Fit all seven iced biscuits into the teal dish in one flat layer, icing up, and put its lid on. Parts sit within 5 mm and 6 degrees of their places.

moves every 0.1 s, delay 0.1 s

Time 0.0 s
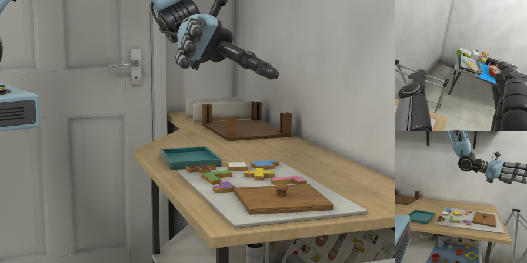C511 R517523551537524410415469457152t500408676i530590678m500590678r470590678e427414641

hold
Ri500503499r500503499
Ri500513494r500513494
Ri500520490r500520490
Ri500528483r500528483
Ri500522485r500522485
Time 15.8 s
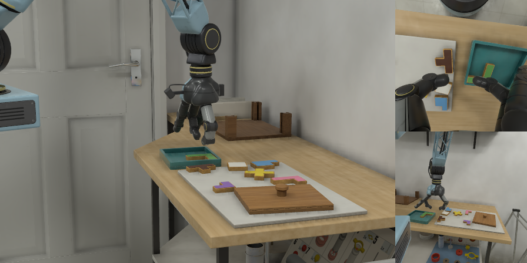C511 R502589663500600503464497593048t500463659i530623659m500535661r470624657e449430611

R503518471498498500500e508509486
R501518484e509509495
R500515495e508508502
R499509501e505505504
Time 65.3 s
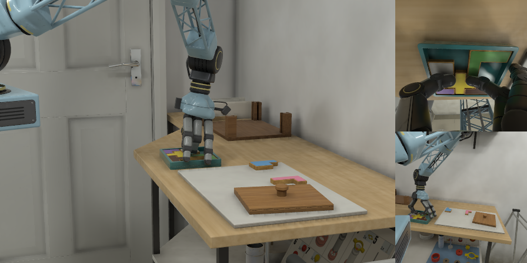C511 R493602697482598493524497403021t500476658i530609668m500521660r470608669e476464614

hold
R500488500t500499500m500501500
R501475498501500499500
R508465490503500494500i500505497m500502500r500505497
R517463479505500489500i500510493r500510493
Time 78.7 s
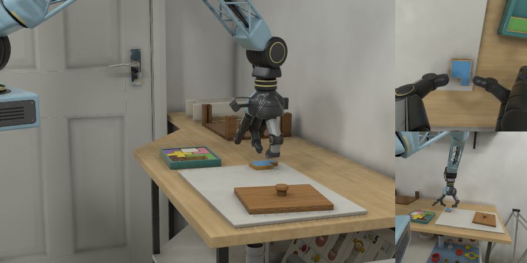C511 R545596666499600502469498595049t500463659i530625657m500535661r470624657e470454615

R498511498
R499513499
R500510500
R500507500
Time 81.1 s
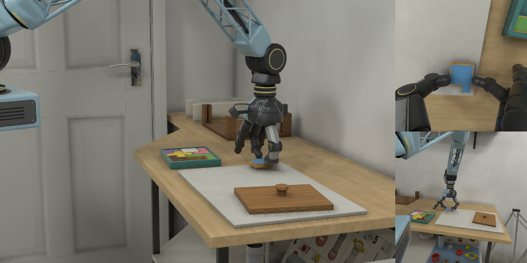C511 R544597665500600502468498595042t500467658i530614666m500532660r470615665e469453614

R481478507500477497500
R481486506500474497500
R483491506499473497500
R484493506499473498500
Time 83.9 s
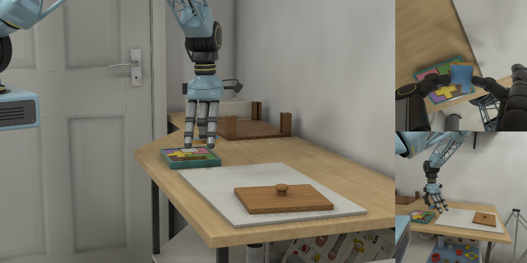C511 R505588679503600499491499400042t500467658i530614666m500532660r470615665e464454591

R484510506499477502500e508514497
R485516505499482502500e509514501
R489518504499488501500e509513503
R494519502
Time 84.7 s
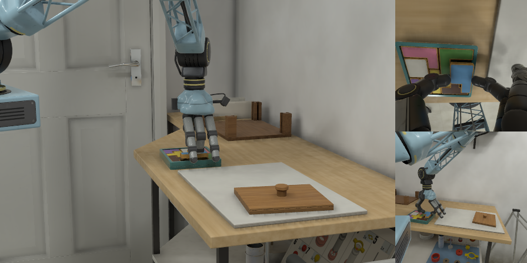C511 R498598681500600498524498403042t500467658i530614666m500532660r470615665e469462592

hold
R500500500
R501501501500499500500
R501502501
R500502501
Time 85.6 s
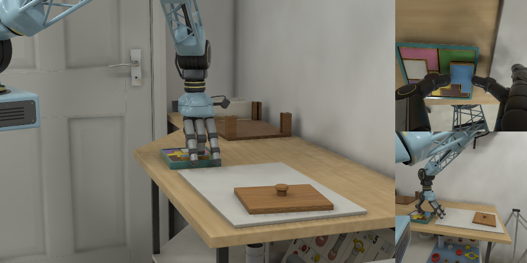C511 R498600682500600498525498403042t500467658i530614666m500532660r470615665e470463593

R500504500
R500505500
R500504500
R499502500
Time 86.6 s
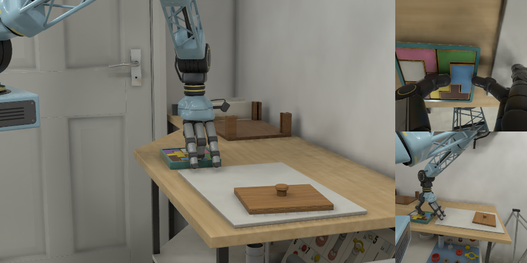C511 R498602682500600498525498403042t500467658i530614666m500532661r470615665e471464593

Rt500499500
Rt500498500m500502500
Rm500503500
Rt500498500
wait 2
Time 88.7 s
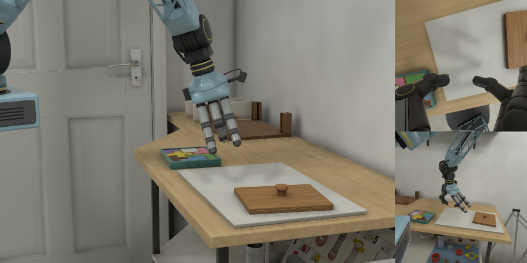C511 R520580639531595502495504400047t500464658i530624657m500534660r470621660e440443567

R530501445497515500500e498507488
R531502445494515502500r500503497
R531503446492515503500
R530506446491515503500
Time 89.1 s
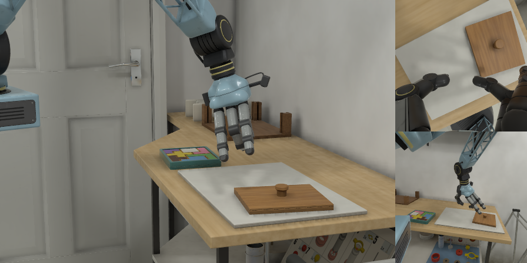C511 R533581616529595492474500404047t500464658i530625657m500534660r470625657e441446563

R529508448491513503500
R528511452493510503500
R522516461495507502500e515521496
R516519471497505500500e512520495
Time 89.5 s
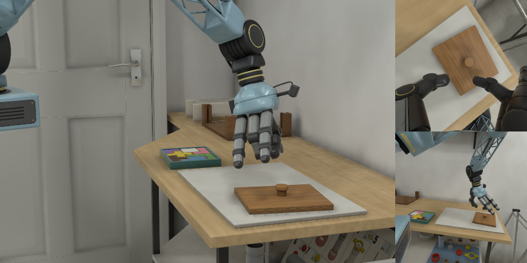C511 R545585594521595478458489410047t500464658i530625657m500534660r470625656e447454562

R509519485e510516497
R503517496
R500511501
R499504501499500500500
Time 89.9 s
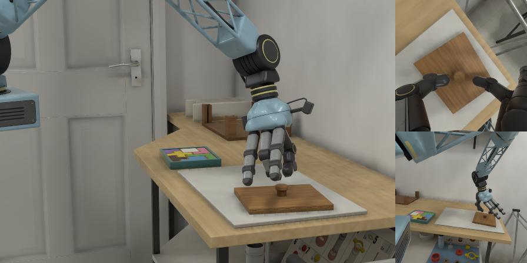C511 R548593589521595476455488412047t500464658i530625657m500534660r470625656e450459561

hold
hold
R501506500m500499500
R501513500t500500501r500499501
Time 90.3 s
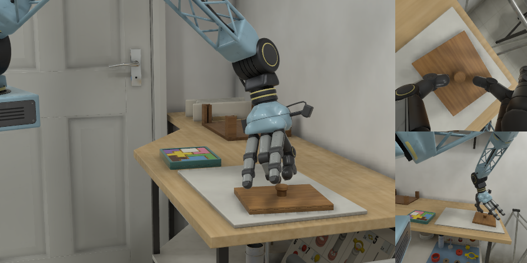C511 R548593589521595475455487412047t500464658i530625657m500534660r470625656e451459562

R501516500i500496504m500498499r500495504
R500512501t500502500i500501500m500498500r500500501
R499508501t500501500i500499501m500497499r500499501
R500506500i500498502r500497503
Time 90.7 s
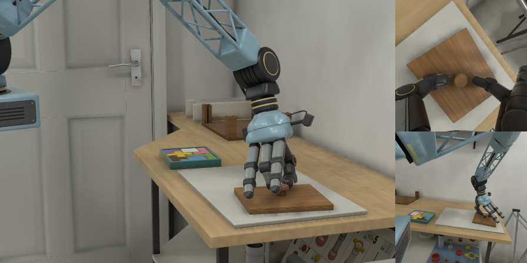C511 R548599589521595475455487412045t500465658i530624658m500533660r470623658e453462562

R500503500t500501500i500501499m500499500r500501499
Rt500499500i500502498m500498500r500500499
Rt500501500i500503497m500500501r500503497
Ri500503497
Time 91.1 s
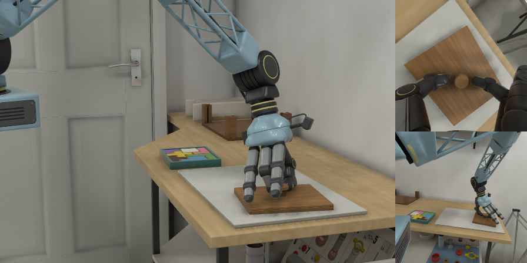C511 R548600589521595475455487412042t500465658i530622660m500530660r470622659e453463562

Rt500504500i500503497m500499500
Rt500506500m500495500
Rt500506500
Rt500505500m500495500
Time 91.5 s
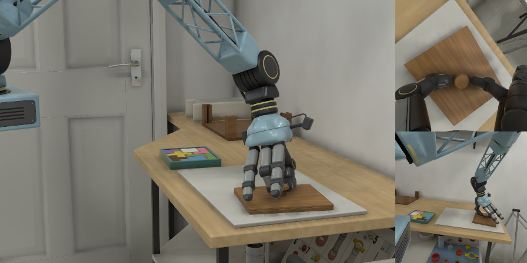C511 R548600589521595475455487412034t500470658i530621660m500527660r470625657e453463562

Rm500495500
Rt500503500m500495500
Rt500503500m500499500
Rt500503500
Rt500500499m500497499
Rt500501498i500501499m500494497r500496504
Rt500502497i500497503m500491496r500493506
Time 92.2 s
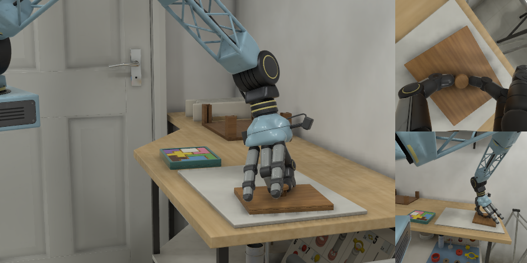C511 R548600589521595475455487412027t500474659i530621660m500524661r470625657e453463562

R500500500t500503498i500493506r500493506
Rt500504499i500492506m500493498r500492506
Rt500504499i500492506r500492506
Ri500494504r500492506
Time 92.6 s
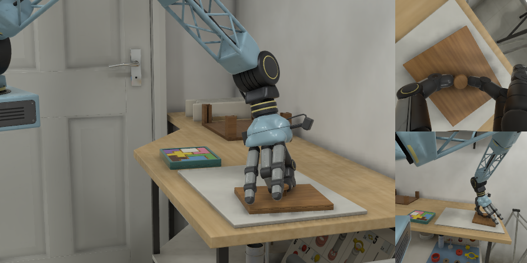C511 R548600589521595475455487412025t500473658i530613666m500521660r470616664e454463562

R500498501i500495504r500492505
R498488503r500492505
R495477510500499500500i500496502r500492505
R486474527500495500500i500498501r500492505
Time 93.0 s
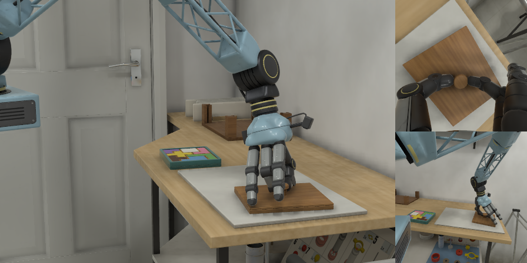C511 R548597589521595475455487412025t500473658i530608670m500522660r470606670e452459563

R477479544500491500500i500498501r500493504e491478511
R473486554500484500500i500496502
R471491554500478500500
R473495552500474501500
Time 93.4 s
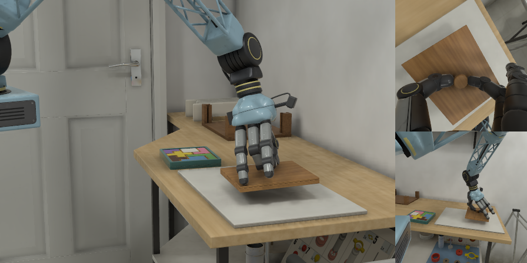C511 R538589608526594479471487405025t500473658i530603673m500522660r470599675e448451568

R475496548500473501500i500496502r500498501e495492503
R477498544501473501500
R478498540501472501500
R479499539501472500500i500497501
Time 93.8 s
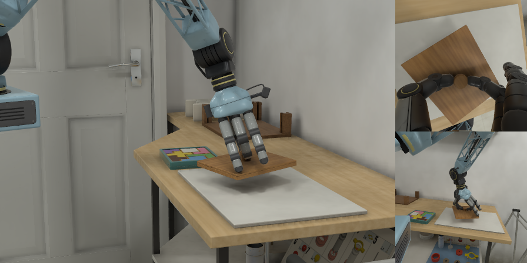C511 R529588625531594488504486401025t500473658i530600674m500522660r470598675e447448569

R480499539501472500500
R480500538501473500500e501503497
R480500538501473501500i500497501e503505497
R479500539501473501500e505506499
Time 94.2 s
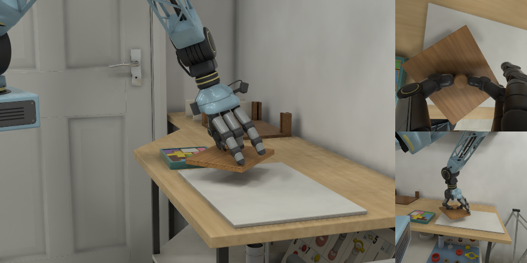C511 R521588642533594501543486411025t500473658i530597675m500522660r470598675e447447570

R479500541500472500500e506506501
R478501544501473500500
R478501544501475500500
R479501541501479501500
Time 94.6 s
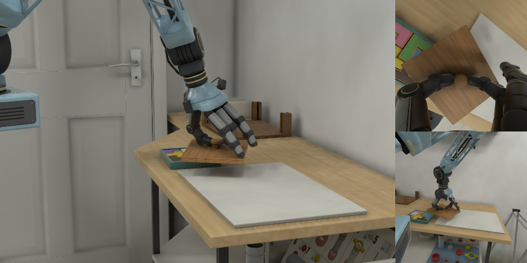C511 R511588662529595515577486438025t500473658i530594676m500522660r470598675e451450572

R482501536500483501500e513509509
R487501528500488500500
R490501520501493500500
R494500510
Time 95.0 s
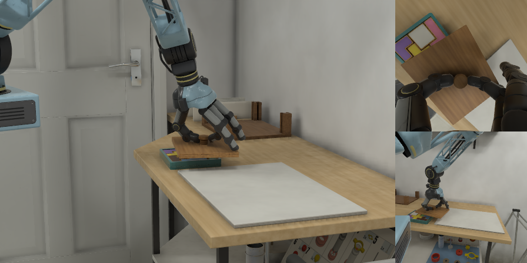C511 R504589676525595521589486457025t500473658i530594676m500522660r470598675e455452576

R498500503
R500500500500500500500
hold
R499499501
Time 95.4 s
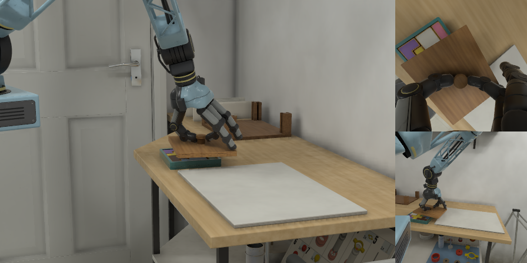C511 R503589678524595522590486458025t500473658i530594676m500522660r470598675e456452576

R495499508499499500500
R490500518498498499500
R485502529498496498500
R483504534497496498500e516502530
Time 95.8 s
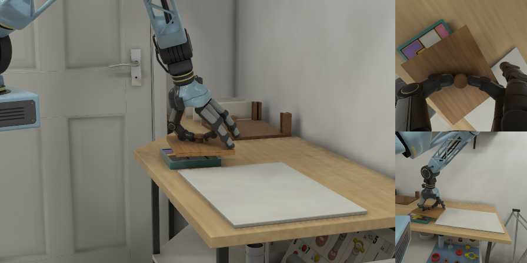C511 R501589681525595521590485460025t500473658i530594676m500522660r470598675e457452580

R485507530
R488511524
R493513513
R497512505
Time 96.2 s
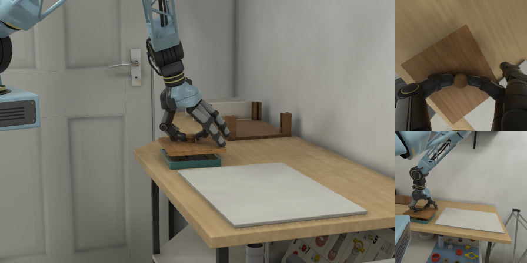C511 R495593694526595519591483463025t500473658i530594676m500522660r470598675e465455592

R499507500
hold
hold
hold
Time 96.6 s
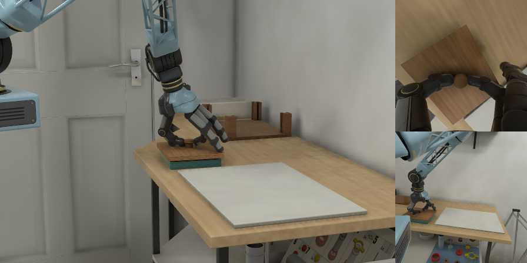C511 R494595694526595519591483463025t500473658i530594676m500522660r470598675e466456592

R500500500
R500501500
R500503500
R500504500
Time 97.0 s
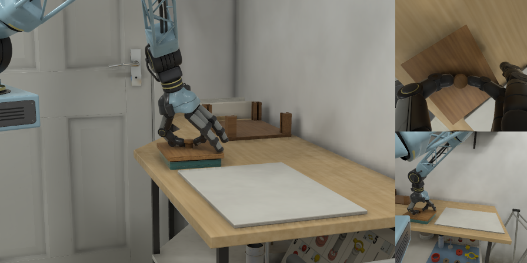C511 R494596694526595519591483463025t500473658i530594676m500522660r470598675e466457592

R500505500
R500505500
R500505500
R500505499
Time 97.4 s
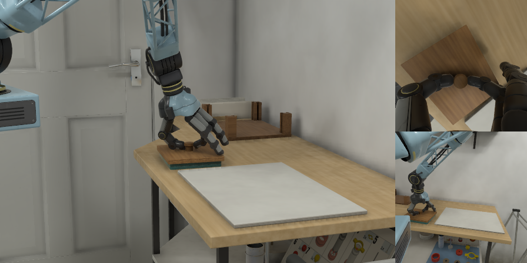C511 R494598695526595519591483463025t500473658i530594676m500522660r470598675e467458593

R500504499m500493496r500499500
hold
R500499500
Rr500497501
hold
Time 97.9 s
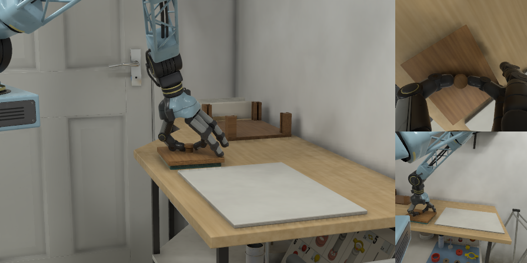C511 R495599694526595519591483463025t500473657i530594676m500521660r470598675e468459593

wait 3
R500500500t500502500m500496498
Rt500501500m500499500r500499500
Rt500499500m500501500r500501500
Rr500501500
Rt500499500m500501500r500500501
Rt500498500r500499500
Rt500495500m500504499
Rt500491500i500514493m500509499r500507496
Rt500490501i500517491r500521488
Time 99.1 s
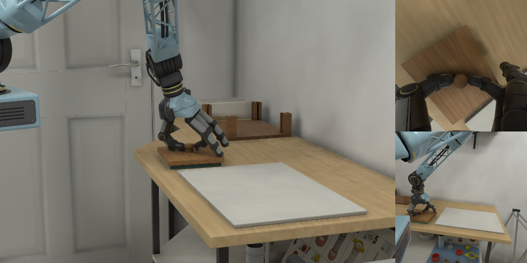C511 R495599694526595519591483463032t500470658i530595676m500525660r470597675e467458593

Rt500491501i500517490m500506500r500518489
Rt500493502i500516489r500516489
Ri500514490r500510491
R499498500t500496501i500510492r500508493
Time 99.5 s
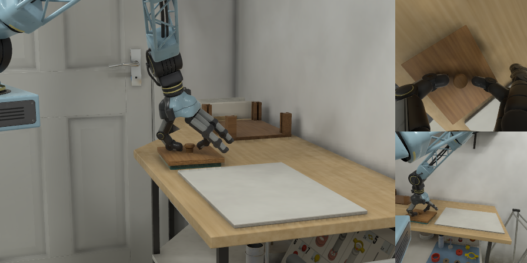C511 R495599694525595519591483463046t500463658i530616664m500532660r470618663e467458593

R499489500t500497501i500505495r500505496
R500475500t500499500
R500460500t500504500i500502498r500501499e477470495
R497449499t500505499e470466491
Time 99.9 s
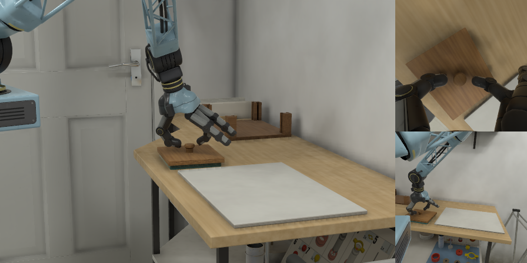C511 R494592694526595519591483463049t500460658i530623657m500532660r470625657e462451592

R492444496499499500500e464463488
R484445492498499500500e461463487
R475452488498500500500t500502500r500503497
R470464485497500500500r500503497
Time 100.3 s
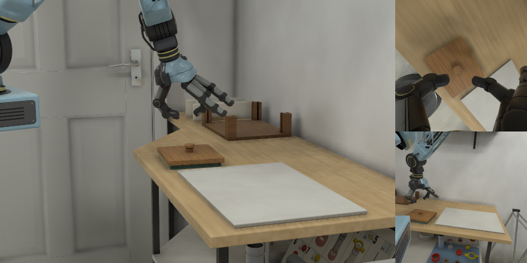C511 R490569692526595518591482464045t500464658i530625656m500532660r470620661e445435587

R467480483497500501500r500503497
R470493485497500501500r500503497
R477499488r500506495
R485500493
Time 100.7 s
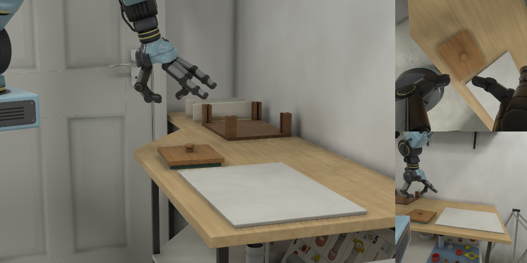C511 R477562686527595514591480464044t500465658i530625656m500532660r470618663e434427585

R493500497r500507493
R498500499r500503497
Rr500502498
Rr500504496
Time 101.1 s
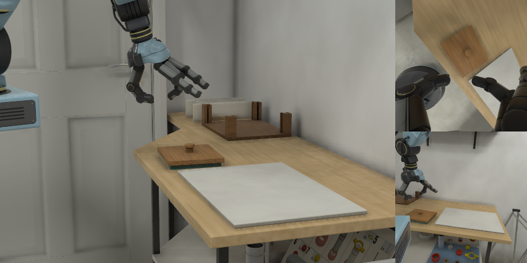C511 R474561684526595514591480464044t500465658i530625656m500532660r470622660e433426585

hold
Rr500504496
Rr500504496
hold
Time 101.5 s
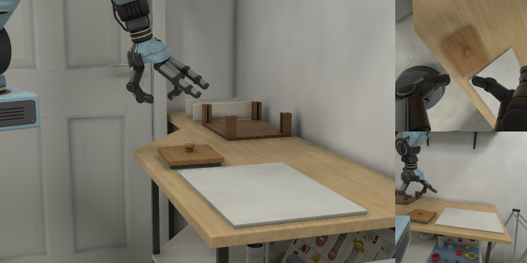C511 R474561684526596514591480464044t500465658i530625656m500532660r470622659e433426585

hold
hold
hold
hold
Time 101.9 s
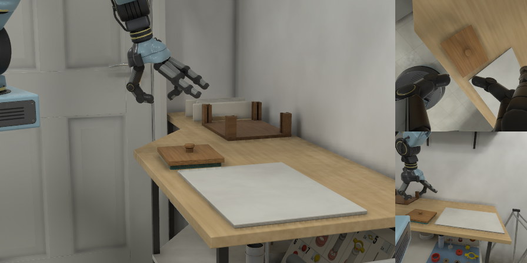C511 R474561684526596514591480464044t500465658i530625656m500532660r470622659e433426585

done
